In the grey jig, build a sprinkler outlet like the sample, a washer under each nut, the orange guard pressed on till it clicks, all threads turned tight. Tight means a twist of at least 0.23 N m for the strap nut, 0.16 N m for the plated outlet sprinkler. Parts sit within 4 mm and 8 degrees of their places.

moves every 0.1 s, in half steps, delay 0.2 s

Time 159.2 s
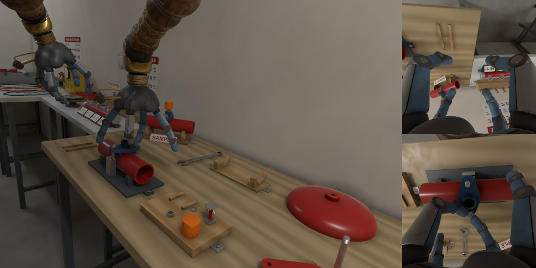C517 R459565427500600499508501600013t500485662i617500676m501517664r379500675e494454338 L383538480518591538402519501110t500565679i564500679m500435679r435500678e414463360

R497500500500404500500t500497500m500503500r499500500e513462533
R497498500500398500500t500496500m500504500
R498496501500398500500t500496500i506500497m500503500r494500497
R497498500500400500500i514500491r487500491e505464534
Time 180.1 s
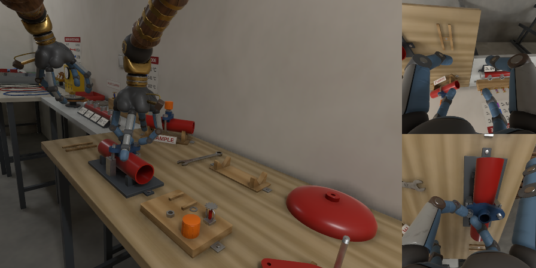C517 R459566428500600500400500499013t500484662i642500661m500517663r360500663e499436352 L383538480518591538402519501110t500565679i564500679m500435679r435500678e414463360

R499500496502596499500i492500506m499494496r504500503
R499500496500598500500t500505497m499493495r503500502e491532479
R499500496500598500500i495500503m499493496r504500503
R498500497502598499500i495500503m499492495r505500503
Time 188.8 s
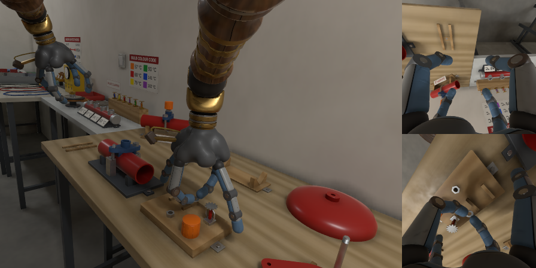C517 R507577373500600500572500569012t500484662i623500674m500516662r376500673e503459281 L384537480518591538402519501110t500565679i564500679m500435679r435500678e414463360

hold
hold
R494466502500498500500e514482499
R485436506500494500500e525470496
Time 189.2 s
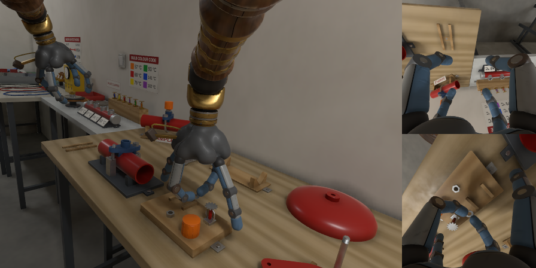C517 R507576374500600500572500569012t500484662i622500675m500516662r378500674e504458281 L384538480518591538402519501110t500565679i564500679m500435679r435500678e414463360

R459428526500478500500e526470515
R429434546500460500500e525472543
R409452562498448501500e520478570
R399472569498442501500e512486589
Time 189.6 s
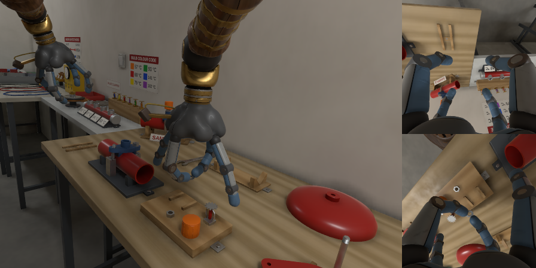C517 R501563378500600500563500577012t500484662i622500675m500516662r378500674e508453280 L384537480518591538402519501110t500565679i564500679m500435679r435500678e414463360

R394482573500440500500e505490599
R394484573500440500500e497492602
R393486571500442500500e488492607
R394486568501444502500e482490609
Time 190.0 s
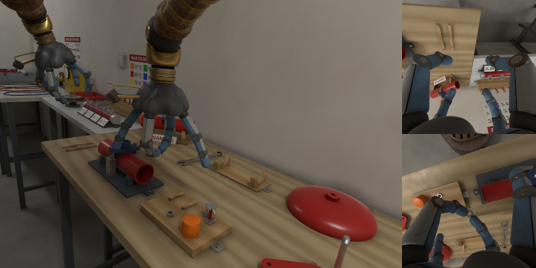C517 R479557393500600500523500597012t500484662i622500675m500516662r378500674e511449299 L384538480518591538402519501110t500565679i564500679m500435679r435500678e414463360

R397488566501450502500
R406490561500460500500
R428494550500478500500
R448500534e474506545
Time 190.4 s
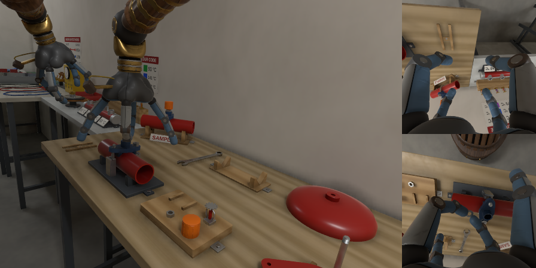C517 R456555408500600500482500598012t500484662i622500675m500516662r378500674e507448322 L384538480518591538402519501110t500565679i564500679m500435679r435500678e414463359

R471506517e484506525
R486508505
R496504501
R497502500
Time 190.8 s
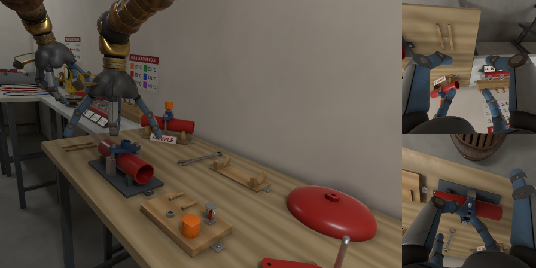C517 R447555415500600499476501597012t500484662i622500675m500516662r378500674e501449334 L383538480518591538402519501110t500565679i564500679m500435679r435500678e414463360

hold
R499500498
hold
hold
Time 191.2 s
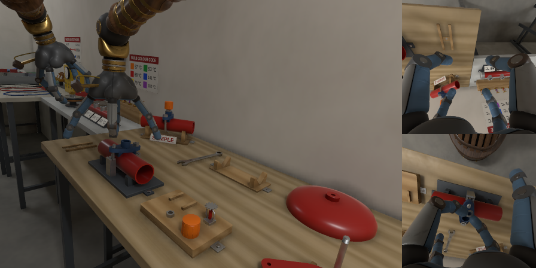C517 R446556415500600500477500597012t500484662i622500675m500516662r378500674e500450335 L384538480518591538402519501110t500565679i564500679m500435679r435500678e414463360

hold
hold
hold
R500500497
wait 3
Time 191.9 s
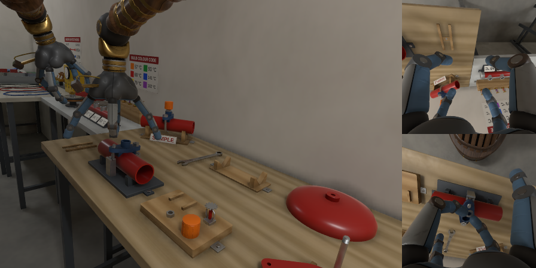C517 R447556415500600500477500597012t500484662i622500675m500516662r378500674e500450334 L383538480518591538402519501110t500565679i564500679m500435679r435500678e414463360

R498510497
R498522497
R498522497
R498518497
R498514497
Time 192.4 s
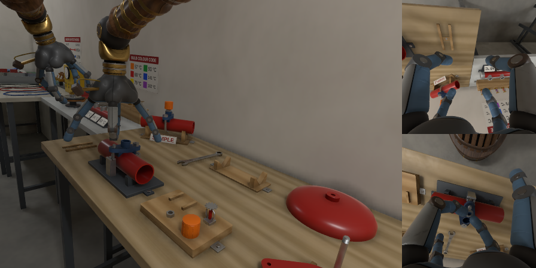C517 R447559415500600500477500597012t500484662i622500675m500516662r378500674e500451334 L383538480518591538402519501110t500565679i564500679m500435679r435500678e414463360

R498512497
R499506498
R498502501
hold
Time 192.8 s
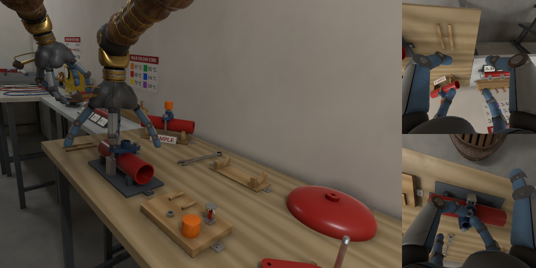C517 R447563415500600500476500597012t500484662i622500675m500516662r378500674e498453334 L383538480518591538402519501110t500565679i564500679m500435679r435500678e414463360

R496498498
hold
R498500497
R499500496
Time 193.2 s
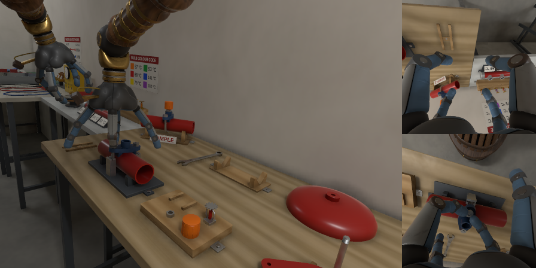C517 R446563415500600500477500597012t500484662i622500675m500516662r378500674e498453334 L383538480518591538402519501110t500565679i564500679m500435679r435500678e414463360

R502500496
Rt500503498i499500500r501500500
R502500499
R500500503
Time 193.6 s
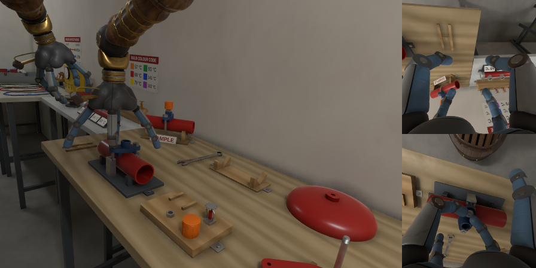C517 R446563415500600500477500597012t500484662i622500675m500516662r378500674e498453334 L383538480518591538402519501110t500565679i564500679m500435679r435500678e414463360

R497500502
R494500499
R493500498
R496500495
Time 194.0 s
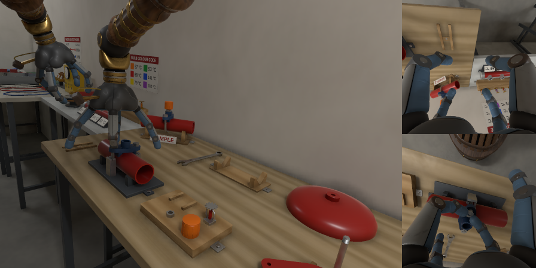C517 R447563415500600500477500597012t500484662i621500675m500516662r380500675e498453334 L384538480518591538402519501110t500565679i564500679m500435679r435500678e414463360

hold
R500502497
R499504498
R499506498
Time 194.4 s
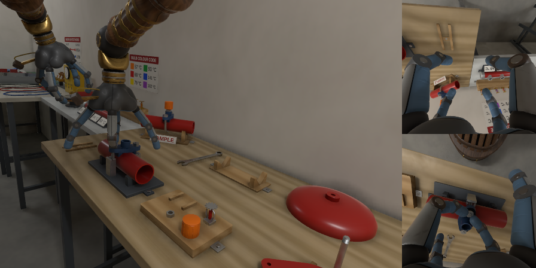C517 R446564415500600500477500597012t500485662i621500675m500516662r380500675e498453334 L383538480518591538402519501110t500565679i564500679m500435679r435500678e414463360

R499506498
hold
R499502498
hold
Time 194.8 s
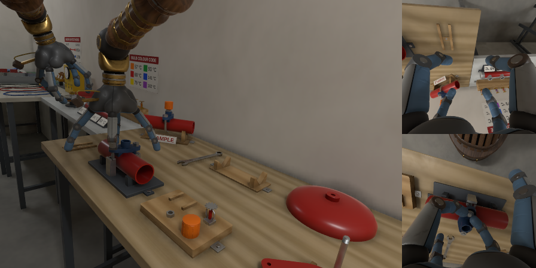C517 R446565415500600500477500597012t500485662i621500675m500516662r380500675e497454334 L383538480518591538402519501110t500565679i564500679m500435679r435500678e414463360

hold
hold
Rt500501499m500497498
R499496498t500501500m500499500e502494503
R499480498t500499500m500501500e508486504
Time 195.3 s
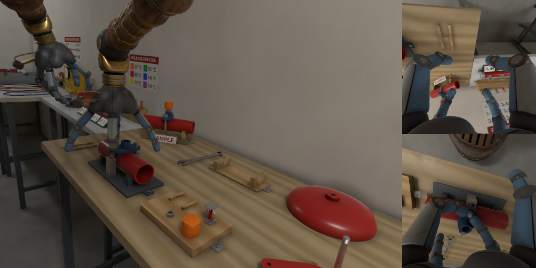C517 R446565415500600500477500597012t500485662i621500675m500516662r380500675e497454334 L383538480518591538402519501110t500565679i564500679m500435679r435500678e414463360

R499464498t500498500m500502500e513484500
R499466498t500497500m500503500e513486500
R496476498t500495500i511500494m500504500r489500494
R496486498t500496501i518500489r482500489
